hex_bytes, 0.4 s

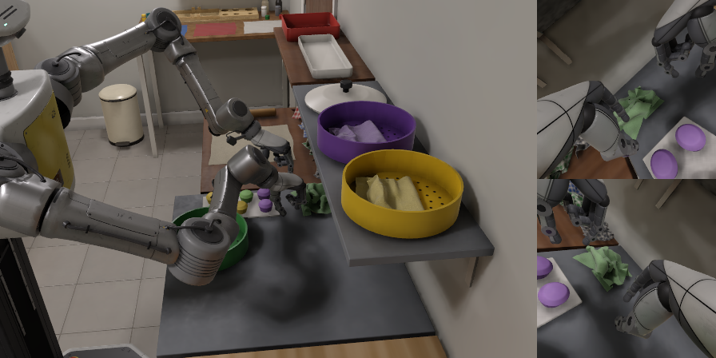R 37 847 1181, 9 99 5, 87 -10 48, 15, tips 15 29 134, 17 74 135, 6 47 79, -11 44 71. L 13 833 1339, 14 99 -3, -98 15 16, 21, tips 14 -25 134, 17 -77 136, 7 -47 81, -11 -44 71. Base. Camera 919, -1 54 84, 100 3 0

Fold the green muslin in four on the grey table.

8E097B97996181573BE7581182B8047FF7D38068018008087FA80081073A68EA046BB7F17B4CB9800800800800800800800800800800800800800800800
